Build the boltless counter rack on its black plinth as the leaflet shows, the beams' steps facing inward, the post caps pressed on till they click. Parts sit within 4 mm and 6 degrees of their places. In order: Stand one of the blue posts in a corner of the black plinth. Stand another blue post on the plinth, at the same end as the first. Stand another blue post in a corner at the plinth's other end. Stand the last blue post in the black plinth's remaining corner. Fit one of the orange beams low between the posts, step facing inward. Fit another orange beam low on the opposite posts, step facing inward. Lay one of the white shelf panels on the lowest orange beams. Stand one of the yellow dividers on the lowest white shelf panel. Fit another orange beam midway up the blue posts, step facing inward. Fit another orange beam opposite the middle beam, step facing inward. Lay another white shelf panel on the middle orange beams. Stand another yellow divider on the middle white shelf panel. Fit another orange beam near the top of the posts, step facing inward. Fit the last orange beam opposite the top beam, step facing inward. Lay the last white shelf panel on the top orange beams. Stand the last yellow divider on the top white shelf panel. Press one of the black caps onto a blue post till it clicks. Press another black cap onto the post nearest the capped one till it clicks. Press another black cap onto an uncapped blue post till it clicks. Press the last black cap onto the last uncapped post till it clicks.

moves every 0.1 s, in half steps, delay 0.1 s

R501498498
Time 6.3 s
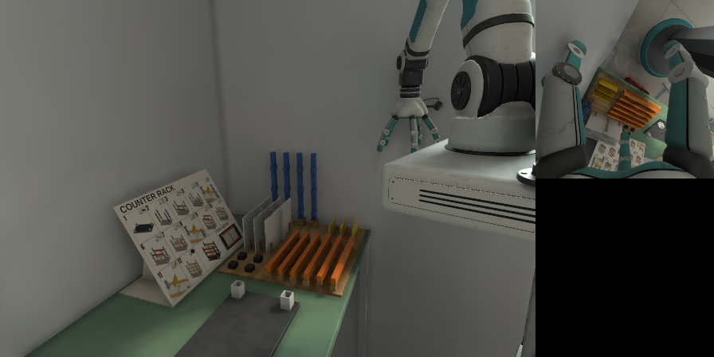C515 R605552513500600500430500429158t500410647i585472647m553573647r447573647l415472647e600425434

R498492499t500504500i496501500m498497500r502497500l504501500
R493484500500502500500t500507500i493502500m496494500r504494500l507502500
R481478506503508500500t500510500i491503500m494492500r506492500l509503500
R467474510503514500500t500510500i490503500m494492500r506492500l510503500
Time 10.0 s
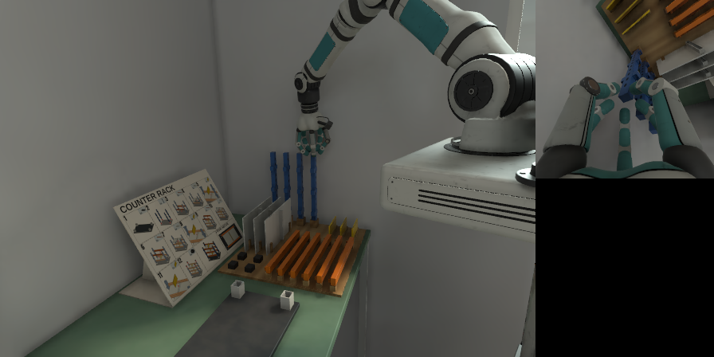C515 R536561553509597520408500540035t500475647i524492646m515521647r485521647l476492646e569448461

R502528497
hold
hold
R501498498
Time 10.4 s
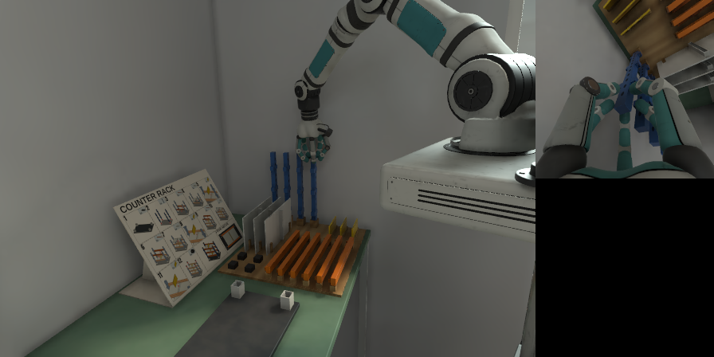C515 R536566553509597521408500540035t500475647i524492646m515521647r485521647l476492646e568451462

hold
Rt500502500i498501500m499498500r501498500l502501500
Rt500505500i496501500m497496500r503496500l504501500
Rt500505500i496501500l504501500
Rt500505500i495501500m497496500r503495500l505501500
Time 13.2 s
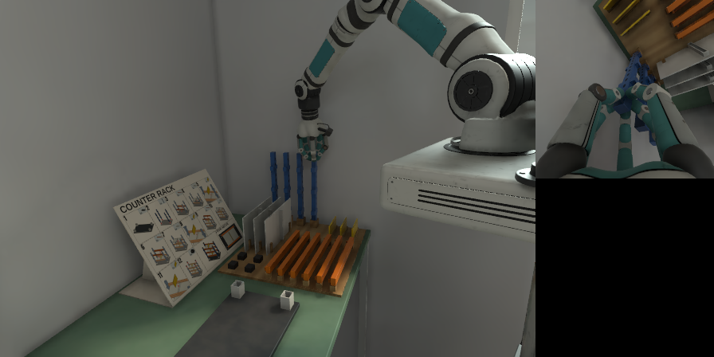C515 R536565553509598520408500540011t500485646i515495646m507511645r493511646l485495646e568451462

R501428498
R502410497
R488418473m494480487r507478485
R468444436500502500500
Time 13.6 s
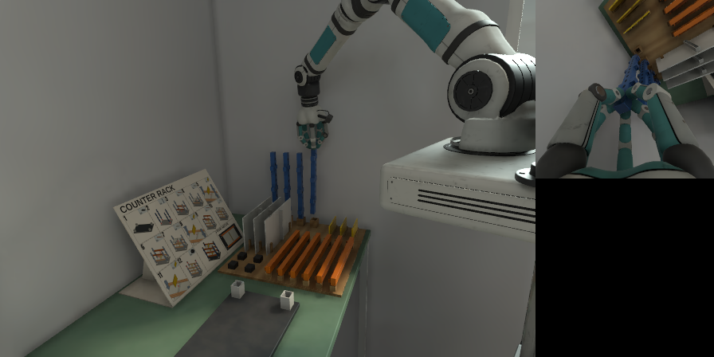C515 R536552553509597521408500540011t500485646i515495646m507511645r493511645l485495646e571445458

R453470409
R446484396
R445494393m495480488r506478486
R446498392
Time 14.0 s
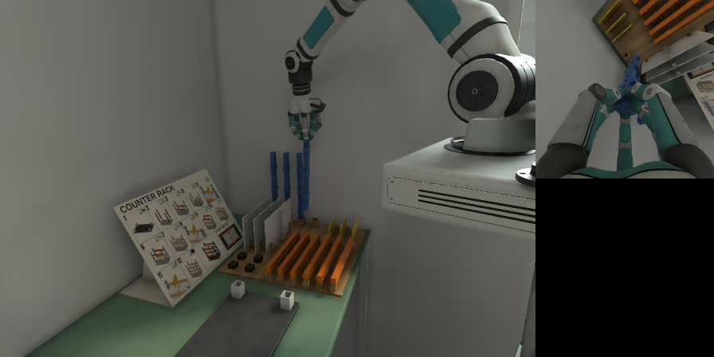C515 R527544535509597521408500540011t500485646i515495646m507511645r493511645l485495646e570436446

R448500393497500500500
R447502395
R447502395t500520487i474507482m496480488r505478486
R445500393
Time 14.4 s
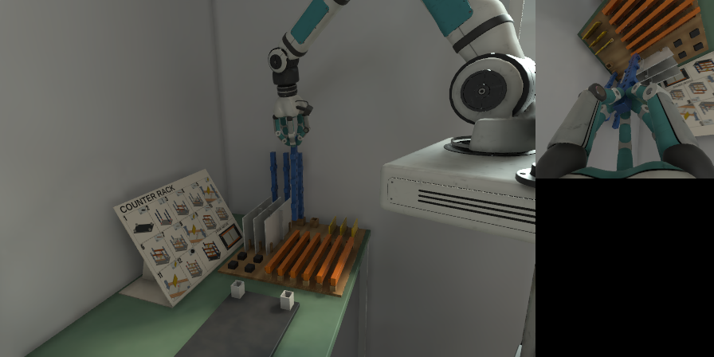C515 R514544512509597520409500540011t500485646i515495646m507511645r493511645l485495646e567431434

R447502395497500500500
R447502395
R447502395m497481489r504478487l526507482
R447500395497500500500
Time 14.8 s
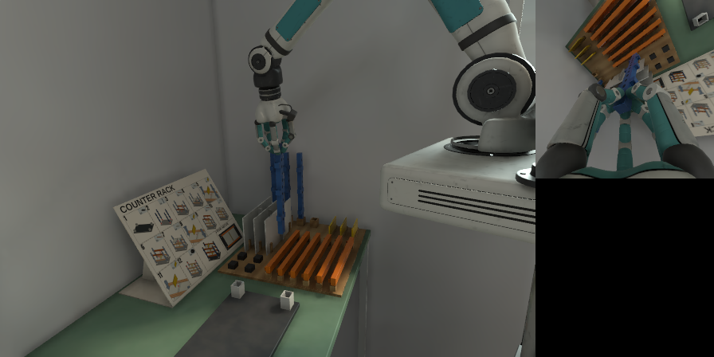C515 R501545488509598520408501540011t500485646i515495646m507511645r493511645l485495646e565429425

R447500395
R448500396
R448500396
R447500395m498481489r503478487l527507481
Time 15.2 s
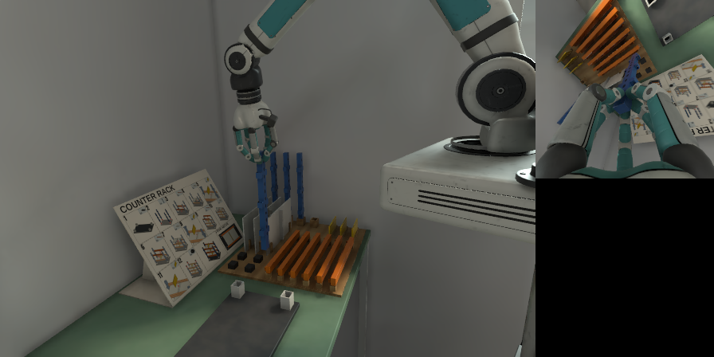C515 R487546462510598519409501540011t500485646i515495646m507511645r493511646l485495646e559429416

R447502395497500500500
R448502396
R448500396
R447500395
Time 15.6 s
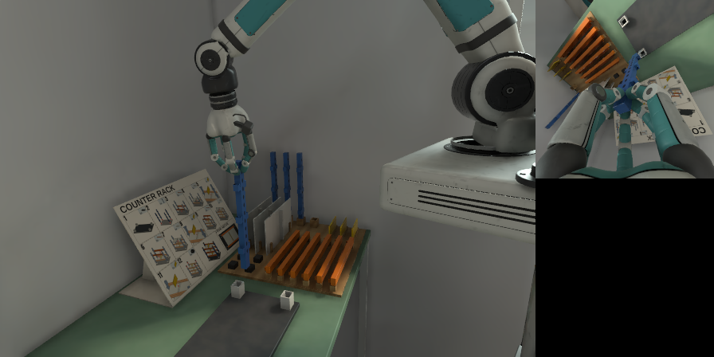C515 R476546441510598519409501540011t500485646i515495646m507511645r493511646l485495646e554431410

R447502395m499481490r502478487
R448502396497498500500
R448500396
R448500396
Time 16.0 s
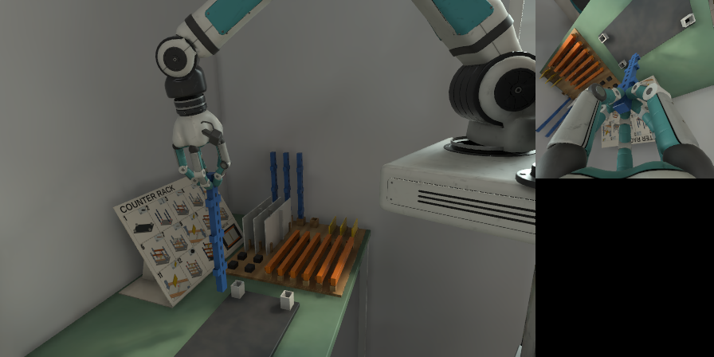C515 R463547417510598518408502540011t500485646i515495646m507511645r493511646l485495646e546435403

R450502397t500521486i473507481m500481490r501478488
R452504401
R454506408497500500500
R458510413
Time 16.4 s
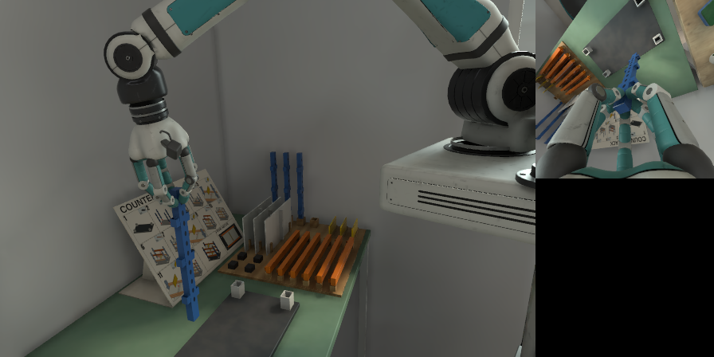C515 R451548394510598518408502540012t500485646i515495646m508511645r493511646l485495646e537443394

R466516429
R476522449499500502500
R489518472
hold
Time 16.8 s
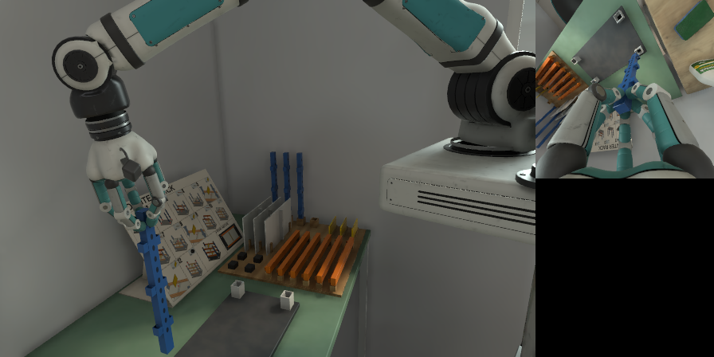C515 R442552379510598517408503540012t500485646i515495646m508511645r493511646l485495646e529453387

hold
hold
hold
hold
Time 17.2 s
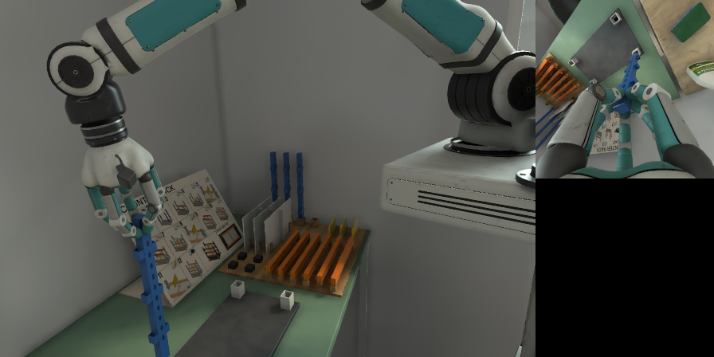C515 R442553377510598517408502540012t500485646i515495646m508511645r493511646l485495646e529454386

R503498502m501481491l527506481
hold
hold
hold
hold
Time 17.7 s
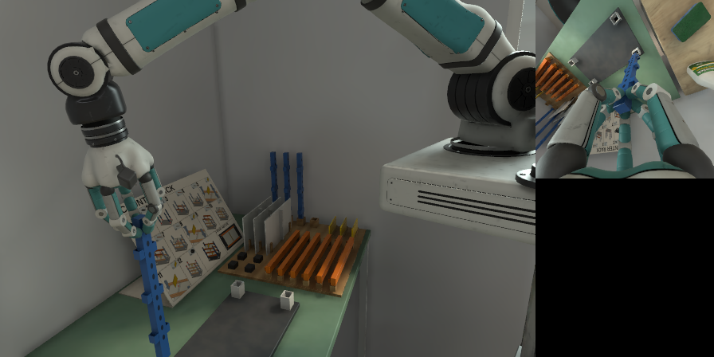C515 R442554378510598517408502540012t500485646i515495646m508511645r493511646l485495646e529454386

R504502498r500479489
R504506495
R504508495
R502506497500498500500
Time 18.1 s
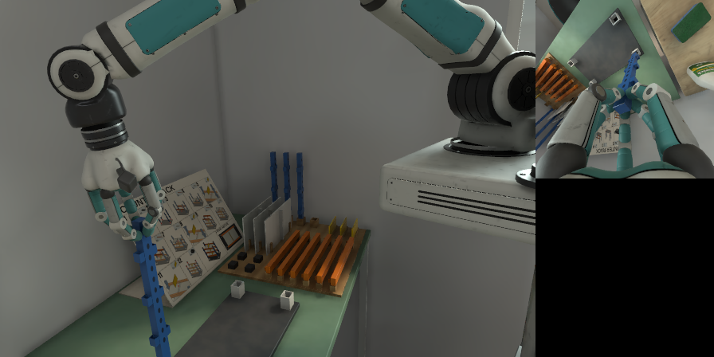C515 R442555377510598517408502540012t500485646i515495646m508511645r493511646l485495646e529454386

R501508498
R503508500
R504508501
R504508501499500502500
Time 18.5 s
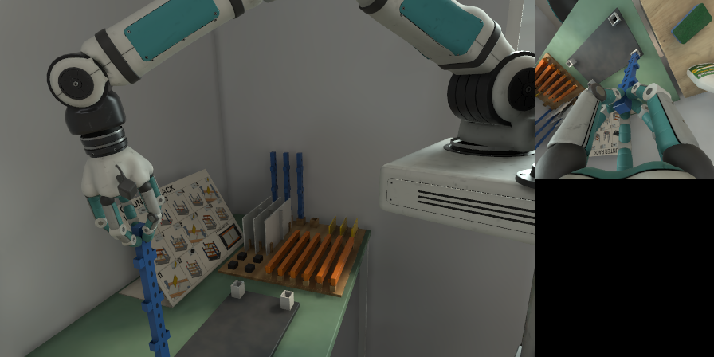C515 R441557377510598517408503539012t500485646i515495646m508511645r493511646l485495646e528455386

R504508501
R503508502
R503508502t500521485i472506481m500482491l527505481
R503506502499500502500
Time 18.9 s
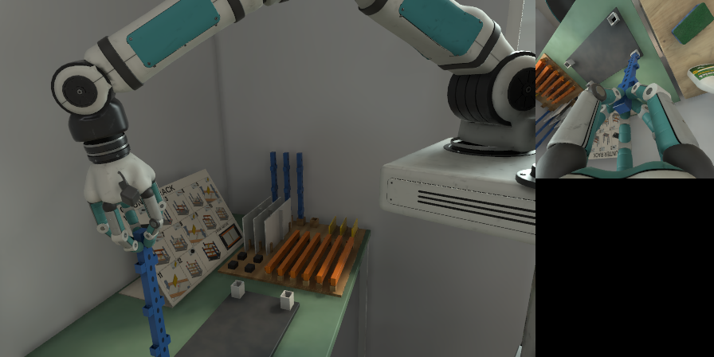C515 R442560377509598516408502539012t500485646i515495646m508511645r493511646l485495646e527456386

R505506504
R505506504i473506481r500480489
R503508502498500499500
R503508502
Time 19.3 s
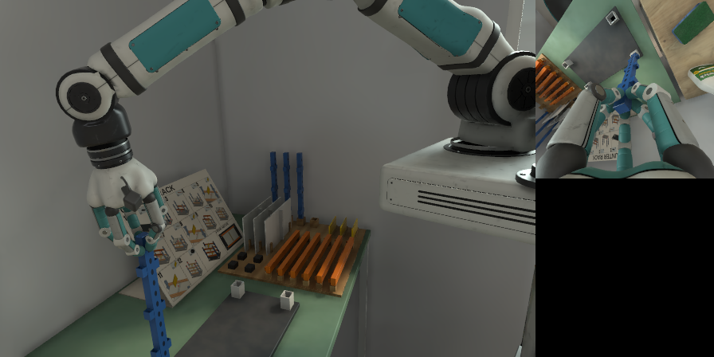C515 R442562378509598515408502539012t500485646i515495646m508511645r493511646l485495646e527456386

R504508501
R504508501
R503510500
R503508500
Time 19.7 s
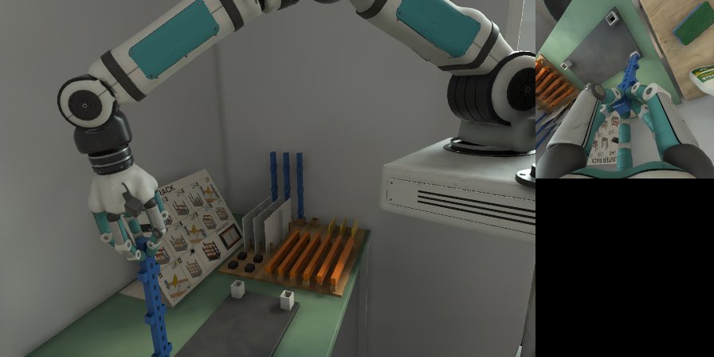C515 R442564378509598515408503539012t500485646i515495646m508511645r493511646l485494646e526457386

R503504500
hold
Ri474505482r500480490l527504482
hold
Rt500519488i477505485m500485493r501483491l523504485
Rt500508496i490502495m500494498r501493497l510502495
R504500501t500499500i500501500m501500500r500501500l500501500
Ri501500500m501500500l499500500
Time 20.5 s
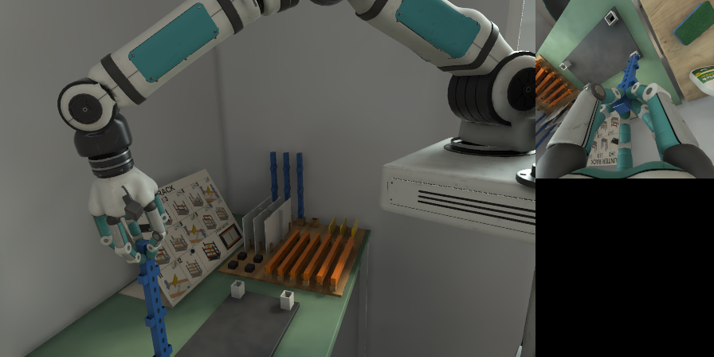C515 R442565378509598515408503539012t500485646i515495646m508511645r493511646l485494646e526458386

Rm501500500r499500500
Rt500500499i500500499m501500499r499500499l500499499
Rt500498499i502499499m502502499r498501499l499499499
Rt500494500i506498500m505506500r494506500l495498500
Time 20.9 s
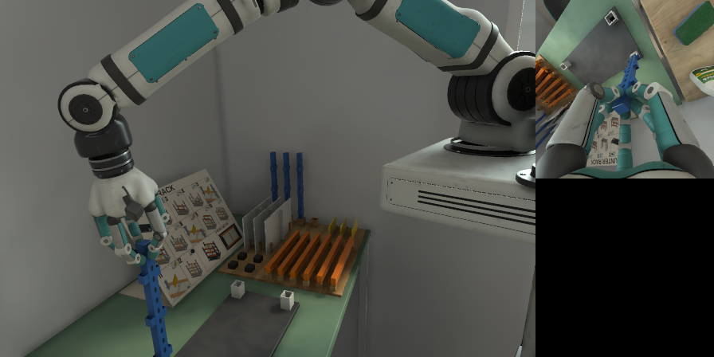C515 R442566378509598515408503539015t500482646i517494646m508512646r492512646l482494646e526458386

Rt500491500i509497500m507508501r492509501l492497500
Rt500494501i506498501r494507502l494498501
Ri503499501m503504501r497504501
R503486500
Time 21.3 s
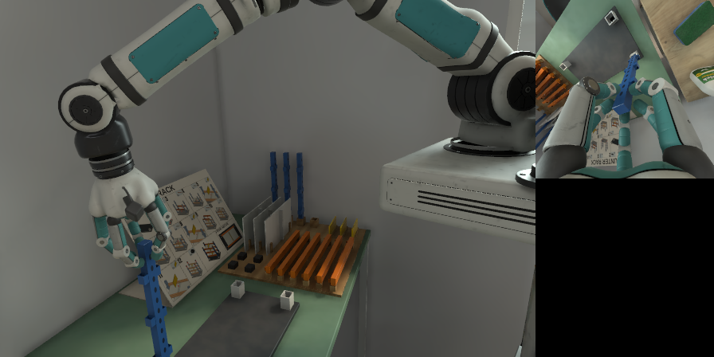C515 R442566378509598515408503539034t500474646i524492646m514520646r485520646l476492646e526458386

R503474500l500501500
R506460499
R506452499
R508426509
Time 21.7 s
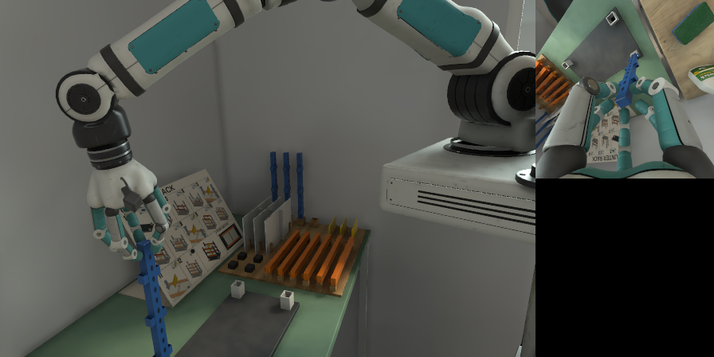C515 R442561378509598515408503539035t500474647i525492647m515520646r485520646l475492647e527456386

R513402522
R527406553
R542430584
R549456605502500501500
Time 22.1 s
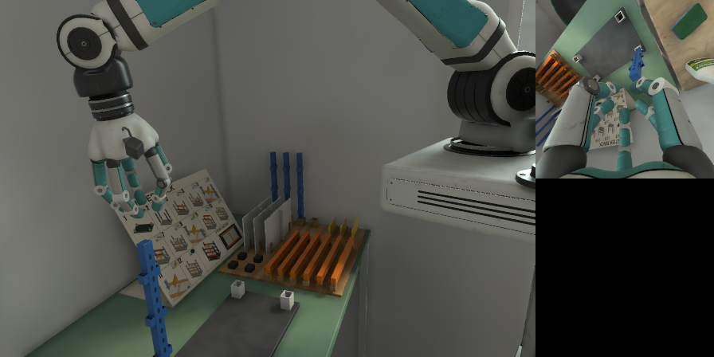C515 R445543383509598515408503539035t500474647i525492647m515520646r485520646l476492647e534446390

R551478611
R553496613
R554504614
R554508614503500500500
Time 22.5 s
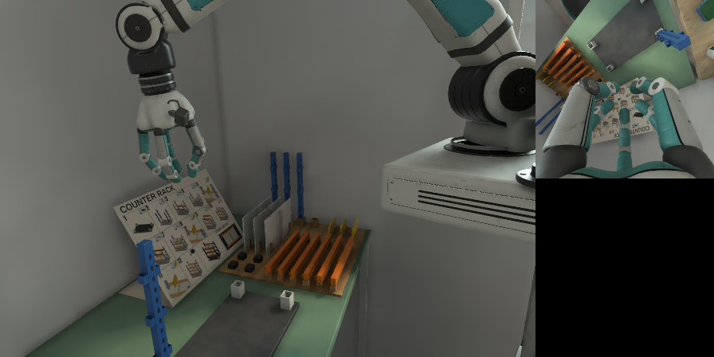C515 R455537408508598515408502539035t500474647i525492647m515520646r485520646l476492647e545436400

R554508614
R556510612
R556510612503502500500
R554510614
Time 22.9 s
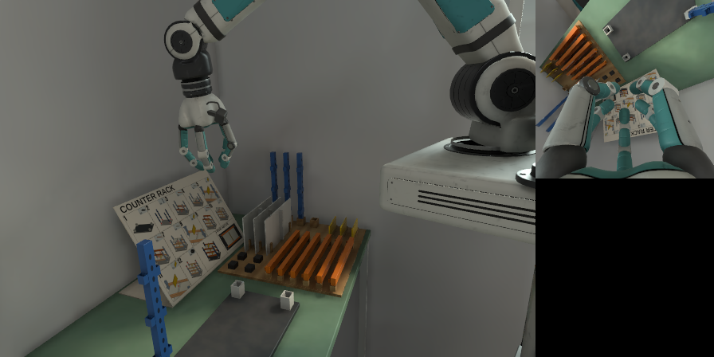C515 R467540433508598516408502539035t500474647i525492647m515520646r485520646l476492647e552432408

R554508614
R554508614
R553508613503500500500
R553510613
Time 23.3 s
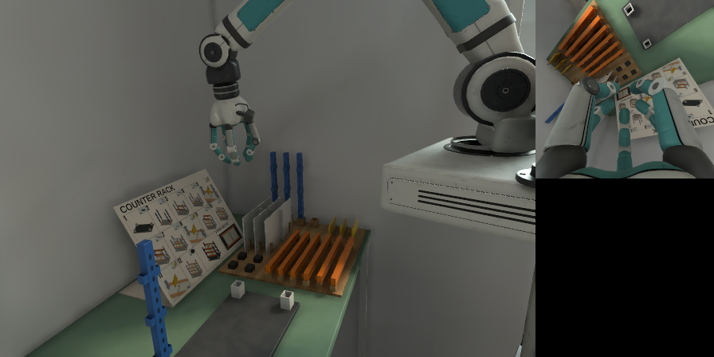C515 R479542459509598517408501540035t500474647i525492647m515520646r485520646l476492647e556430417

R554510614
R554510614
R554508614503500500500
R556508612
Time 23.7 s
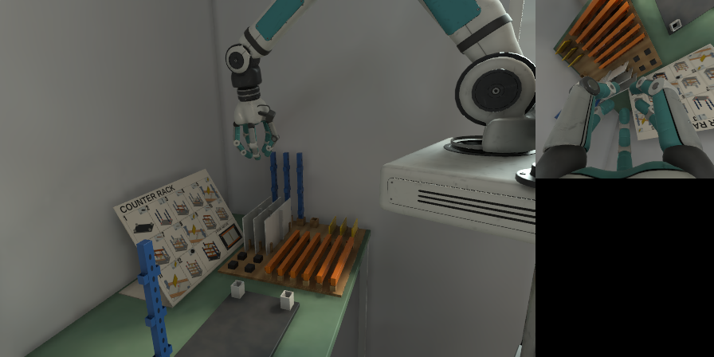C515 R492545487509598517408501540035t500474647i525492647m515520646r485520646l476492647e559432428

R556510612
R553510613503500502500
R553510613
R554508614503500500500
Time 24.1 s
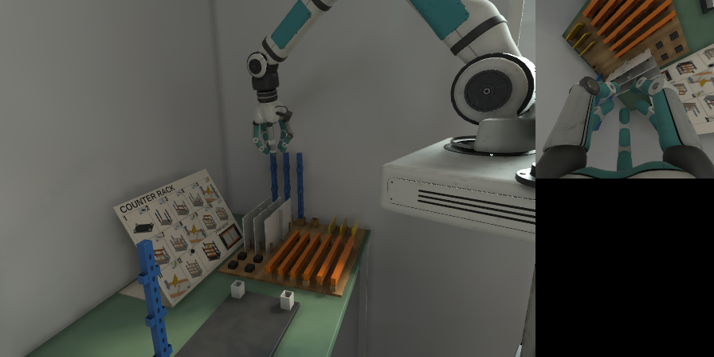C515 R502548509508598518408501540035t500474647i525492647m515520646r485520647l476492647e561435437

R554508614
R552512610503502500500
R552512607
R548514602
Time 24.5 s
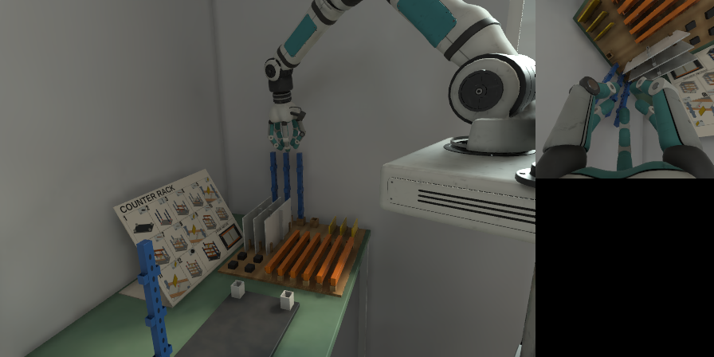C515 R515551538509598519409501540035t500474647i525492647m515520646r485520647l476492647e562445453

R546518595
R536524575503500500500
R525528549
R512518524
